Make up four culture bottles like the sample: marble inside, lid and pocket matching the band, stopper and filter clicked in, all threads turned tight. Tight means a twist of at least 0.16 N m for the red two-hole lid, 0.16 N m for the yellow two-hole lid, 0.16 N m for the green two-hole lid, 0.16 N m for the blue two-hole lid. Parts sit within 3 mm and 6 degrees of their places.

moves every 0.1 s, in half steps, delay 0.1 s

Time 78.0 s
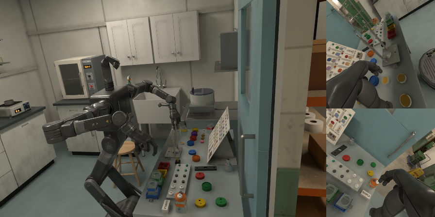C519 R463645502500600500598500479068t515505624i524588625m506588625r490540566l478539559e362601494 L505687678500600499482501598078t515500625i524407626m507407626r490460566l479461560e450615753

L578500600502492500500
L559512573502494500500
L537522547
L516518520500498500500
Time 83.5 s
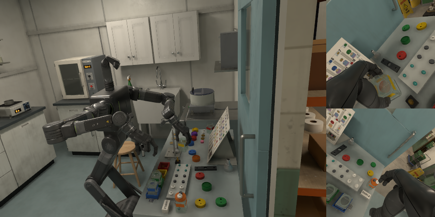C519 R463645502500600501598500479068t515505624i524588625m506588625r490540566l478539559e362602494 L512681588500600500414500551049t515488624i524424626m506424626r490457556l478458551e496632683

L386494414500474500500e477520369
L388498414500474500500e465520365
L390504414500476500500e451520365
L400526422500478500500e440528381
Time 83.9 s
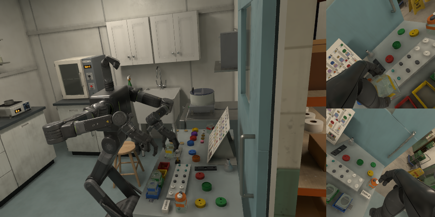C519 R463645502500600501598500479068t515505624i524588625m506588625r490540566l478539559e362602494 L490681570500600500406500535049t515488624i524424626m506424626r490457556l478458551e492636658

L413554436500482500500e436536403
L441572459500486500500e445538437
L468568479e461540469
L490546494e476532492
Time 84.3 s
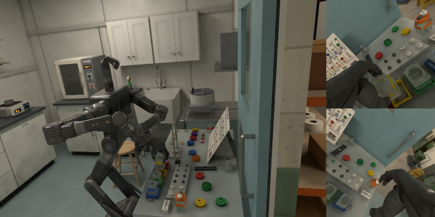C519 R463645502500600501598500479068t515505624i524588625m506588625r490540566l478539559e362602494 L474692558500600501403500523049t515488624i524424626m506424626r490457556l478458551e481642639

L498522502e486522500
L502504502e494506498
L502498502
hold
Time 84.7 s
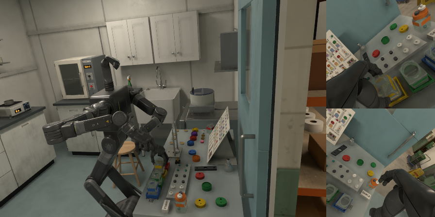C519 R463645502500600500598500479068t515505624i524588625m506588625r490540566l478539559e362602494 L474697558500600501403500523049t515488624i524424626m506424626r490457556l478458551e478647638

hold
hold
L500496504
hold
hold
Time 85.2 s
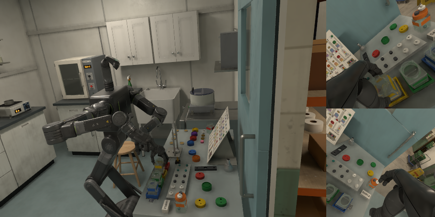C519 R463645502500600501598500479068t515505624i524588625m506588625r490540566l478539559e362602494 L474697558500600500403500524049t515488624i524424626m506424626r490457556l478458551e478647638

hold
L502500502
L504506502e492514502
L502512504e486524504
L500516504e484526504
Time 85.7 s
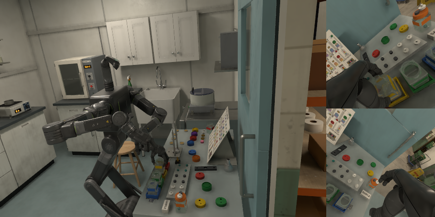C519 R463645502500600501598500479068t515505624i524588625m506588625r490540566l478539559e362602494 L474698558500600500403500524049t515488624i524424626m506424626r490457556l478458551e477648639

L500518502498498500500e488516502
L500522502e490512500
L502522502e490514500
L500518502e486518500
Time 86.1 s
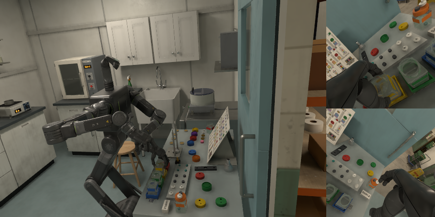C519 R463645502500600501598500479068t515505624i524588625m506588625r490540566l478539559e362602494 L474702558500600500403500523049t515488624i524424626m506424626r490457556l478458551e475652640

L500512502e486518500
Le488514500
L500502502
hold
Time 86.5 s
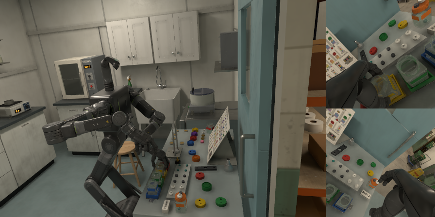C519 R463645502500600501598500479068t515505624i524588625m506588625r490540566l478539559e362602494 L474704558500600500403500523049t515488624i524424626m506424626r490457556l478458551e473655640

hold
Lt500493499i499504499m500504499
L502496502t500499500i500500501m500501500
L502494502t500501500i500499500m500499500
Lt500501500i500498500m500498500
L500496502t500502500i500498500m500498500
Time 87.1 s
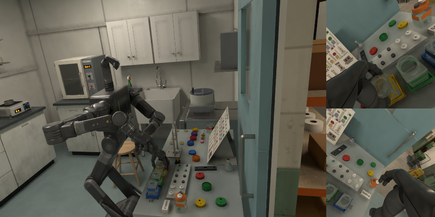C519 R463645502500600501598500479068t515505624i524588625m506588625r490540566l478539559e362602494 L474704558500600500403500523052t515490624i524423626m506423626r490457556l478458551e473655641

L500492502t500502500i500497500m500497500
L500474502t500507500i500490500m500490500r500501504l500501503
L502448504t500511500i500486500m500485500
L506410506t500508500r500502507l501502506
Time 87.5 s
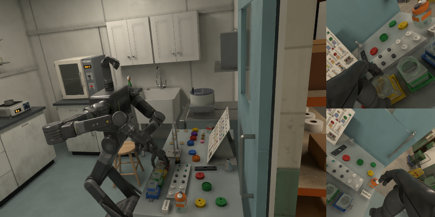C519 R463645502500600501598500479068t515505624i524588625m506588625r490540566l478539559e362602494 L474702558500600500403500523059t515493624i524419626m506419626r490457556l478458551e473655640

L516384516500498500500t500503500l500501504e542432491
L539386539500492500500m500498499r500500503l500500503e570398509
L567406563502486500500r500500502l500500502e581380536
L590444584502480502500r500500502e573406565
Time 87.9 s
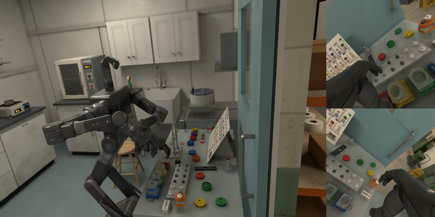C519 R463645502500600501598500479068t515505624i524588625m506588625r490540566l478539559e362602494 L477683561500600499402500521078t515500624i524407626m506407626r490459563l478460557e481643641

L604474596500476502500r500501503e560428585
L608500602500476500500r500500502l501500501e546458595
L608504602500476500500r500500501e532478595
L606510602502476500500e520494592
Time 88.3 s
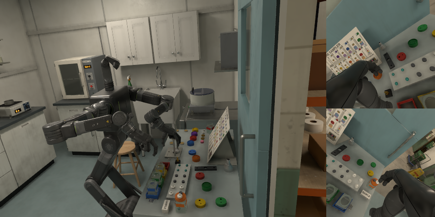C519 R463645502500600501598500479068t515505624i524588625m506588625r490540566l478539559e362602494 L496675579500600499400500506078t515500624i524407626m506407625r490460566l478460558e494628657

L606508600500476500500l500501501e514494592
L606510604500476500500
L604510606500476500500
L598510608500476500500
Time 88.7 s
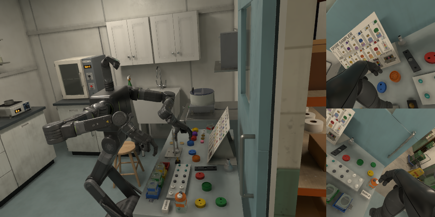C519 R463645502500600501598500479068t515505624i524588625m506588625r490540566l478539559e362602494 L518678599500600500401499490078t515500624i524407626m506407625r490459566l479461559e497627676

L594510612500476500500e494494576
L590510616500476498500e491496572
L588508618502476498500e487500570
L582510622500476500500e485502566
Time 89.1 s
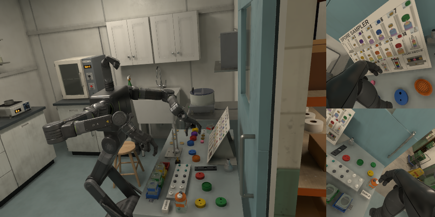C519 R463645502500600501598500479068t515505624i524588625m506588625r490540566l478539559e362601494 L537680621500600500404499473078t515500624i524407626m506407625r490459566l478461559e496626692

L579508626500474500500e485498562
L573508628500476500500e483496558
L569508629500476498500e483494554
L567508629500476498500e483494546
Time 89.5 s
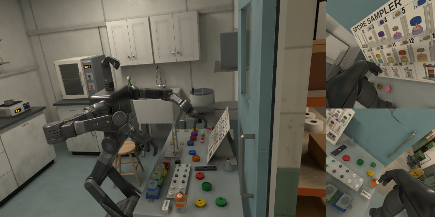C519 R463645502500600501598500479068t515505624i524588625m506588625r490540566l478539559e362602494 L553682645499600500410499457078t515500624i524407626m506407625r490459566l478461559e493626705

L567510631500476498500e485496538
L565508631500476500500e489494528
L565512631500476500500
L565510627500476498500
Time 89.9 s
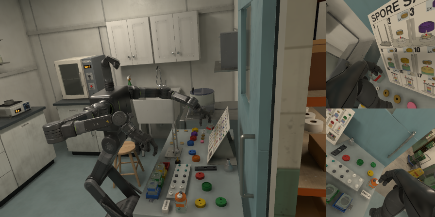C519 R463645502500600501598500479068t515505624i524588625m506588625r490540566l478539559e362602494 L566684671499600500418499443078t515500624i524407626m506407625r490459566l478461559e490625713

L562514619500478498500
L544520589502484500500
L527526557502490500500
L512520522
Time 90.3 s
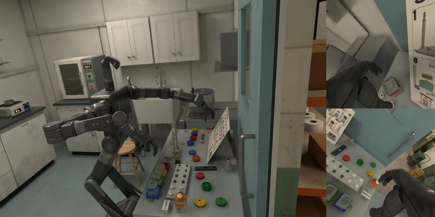C519 R463645502500600500598500479068t515505624i524588625m506588625r490540566l478539559e362602494 L578687695499600500427499431078t515500624i524407626m506407625r490459566l478461559e490626713

L504508508500498498500
hold
hold
hold
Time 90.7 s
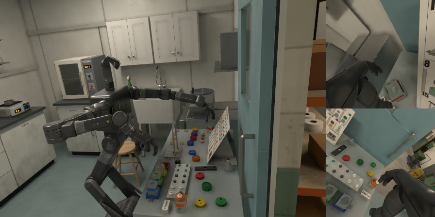C519 R463645502500600500598500479068t515505624i524588625m506588625r490540566l478539559e362602494 L580690698500600500429500430078t515500624i524407626m506407625r490459566l478461559e490627712

hold
hold
L498500500
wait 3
L500522498t500495500i500503499m500505500
L502544496
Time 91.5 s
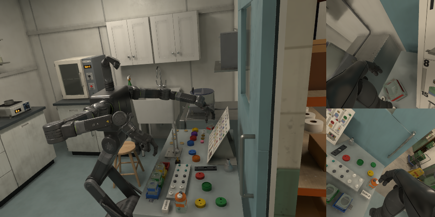C519 R463645502500600500598500479068t515505624i524588625m506588625r490540566l478539559e362602494 L580690698500600500429500430078t515500624i524407626m506407625r490459566l478461559e490627712

L502562496500502500500t500495500i500503500m500505500
L504560498t500495500i500506500m500505500e505522474
L500552500t500495500m500505500
L500532500m500505500
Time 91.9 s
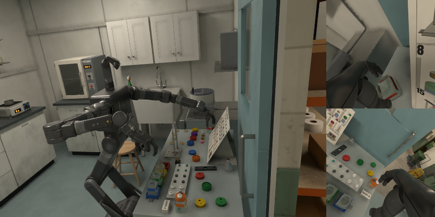C519 R463645502500600500598500479068t515505624i524588625m506588625r490540566l478539559e362602494 L580702697499600500428500430065t515493624i524413625m506413625r490459566l478461559e491632707

L498516500t500496500i500505500m500505500
Lt500496500i500505500m500505500
Lt500496500i500505500m500505500
Lt500496500i500505500m500505500
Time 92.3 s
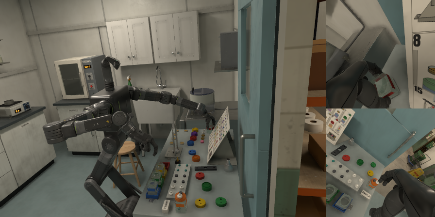C519 R463645502500600500598500479068t515505624i524588625m506588625r490540566l478539559e362602494 L580706696500600500428500430054t515488624i524419625m506419625r490459566l478461559e491634705

Lt500496500i500505500m500505500
Lt500499500i500501500m501500500
Lt501492500i500502500m500502500r500500499l500500499
L500498502t501485498i499505499m500505498r500500497l501500497
Lt501481497i499508499m499508498
Lr500500497l501499497
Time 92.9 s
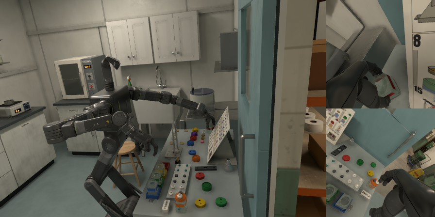C519 R463645502500600501598500479068t515505624i524588625m506588625r490540566l478539559e362602494 L580706697500600500428500430050t515487625i524421625m506421625r490459565l478461558e491634705

Lt501482497i499510499m500510498r500500497l501499497
L498494502t501484498
L498490502t501485498i500509499m500509498r500500497l500500498
L500480502r500500497l500500498
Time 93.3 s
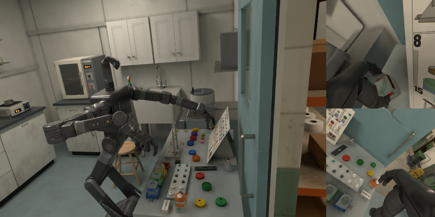C519 R463645502500600501598500479068t515505624i524588625m506588625r490540566l478539559e362602494 L580705697500600500428500430049t515486624i523422625m506422625r490460561l479460554e491634705

L500468500t501485498i500508499l500500498
L498440498m500508498r500499497l500499498
L496404494t500486498
L492376486500504500500
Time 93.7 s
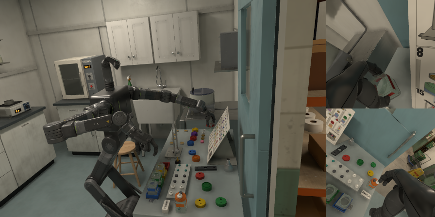C519 R463645502500600501598500479068t515505624i524588625m506588625r490540566l478539559e362602494 L580697696500600500428500430049t515486624i524422625m506422625r490459558l479460552e491631708

L483368470500506500500i499507499r499499499l500499499e499442532
L471382447500510500500t501486498e500448524
L460408419500516500500e502460512
L450442397500522502500r500499499e504482498
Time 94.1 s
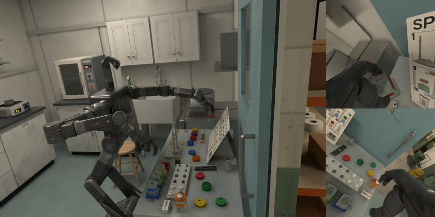C519 R463645502500600500598500479068t515505624i524588625m506588625r490540566l478539559e362602494 L576673689501600500425500434049t515486624i524422625m506422625r490458556l478458551e490621714

L442476381500524502500e506492488
L441500377500524500500
L439512375500526500500
L439510375500526502500
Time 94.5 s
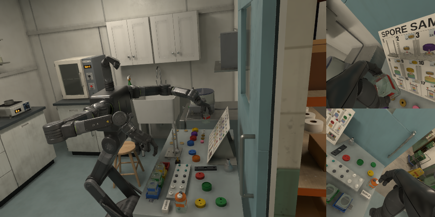C519 R463645502500600501598500479068t515505624i524588625m506588625r490540566l478539559e362602494 L565669665501600501415501447049t515487624i524422625m506422625r490457556l478458551e491618713

L439510377500526502500e517510452
L439510377500524500500e517510446
L440510379498524500500e517508440
L439510377498524502500e515514434
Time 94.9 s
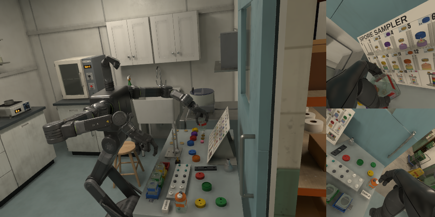C519 R463645502500600500598500479068t515505624i524588625m506588625r490540566l478539559e362601494 L553671640501600501407501463049t515487624i524422625m506422625r490457556l478458551e494621704

L436510379500526502500e513512430
L430510381500526500500e512510426
L424510388498526500500e507510428
L414510394498526500500e503512430
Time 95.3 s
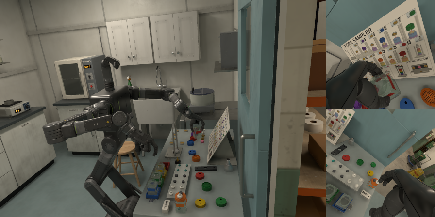C519 R463645502500600501598500479068t515505624i524588625m506588625r490540566l478539559e362602494 L540674615500600501402500480049t515487624i524422625m506422625r490457556l478458551e497623690

L406510404500524500500e499514434
L396510412500524500500e497516436
L388510422500526500500e495514440
L381510434498526502500
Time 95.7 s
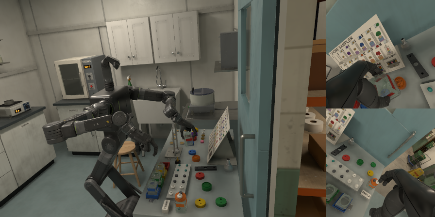C519 R463645502500600501598500479068t515505624i524588625m506588625r490540566l478539559e362601494 L521676596500600500400500497049t515487624i524422625m506422625r490457556l478458551e498626676

L377508443498524502500
L371512453500522502500
L371520459500520500500e481524438
L383540468500518500500e479530446
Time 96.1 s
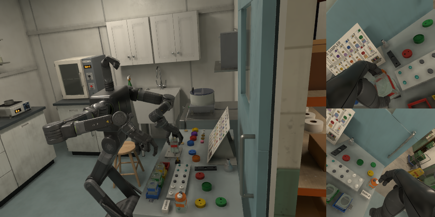C519 R463645502500600501598500479068t515505624i524588625m506588625r490540566l478539559e362602494 L496679584500600500401500513049t515487624i524422625m506422625r490457556l478458551e496630665

L403566474500516500500e473542453
L436578485500512502500m499507499e475546469
L466570493e480536484
L490548500
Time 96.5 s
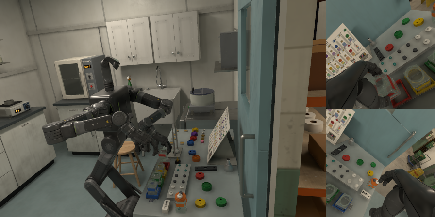C519 R463645502500600501598500479068t515505624i524588625m506588625r490540566l478539559e362602494 L479692579500600500403500523049t515487624i524422625m506422625r490457556l478458551e491638656

hold
L502504502
hold
hold
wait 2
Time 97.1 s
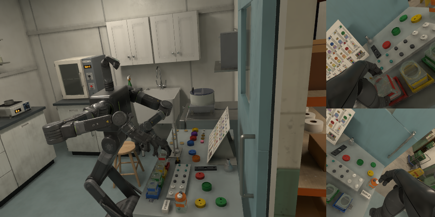C519 R463645502500600501598500479068t515505624i524588625m506588625r490540566l478539559e362602494 L479697579499600500403499523049t515487624i524422625m506422625r490457556l478458551e489641656

L502496504
hold
L500496502500500498500
hold
L500498502
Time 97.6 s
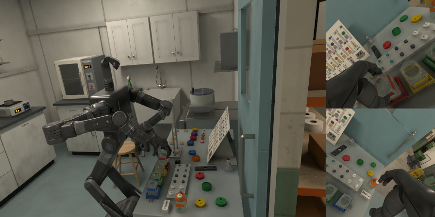C519 R463645502500600501598500479068t515505624i524588625m506588625r490540566l478539559e362602494 L479697579500600500403500523049t515487624i524422625m506422625r490457556l478458551e490641656

hold
L502502502
L502510500500502502500
L502518500
L500520502500502500500
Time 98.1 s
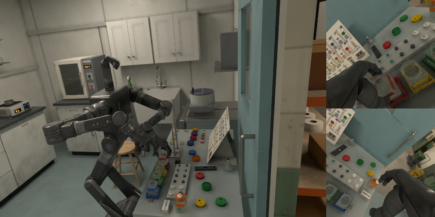C519 R463645502500600501598500479068t515505624i524588625m506588625r490540566l478539559e362602494 L479697579500600500403500523049t515487624i524422625m506422625r490457556l478458551e489641656

L500520502
L500520502
L500520500
L500520502
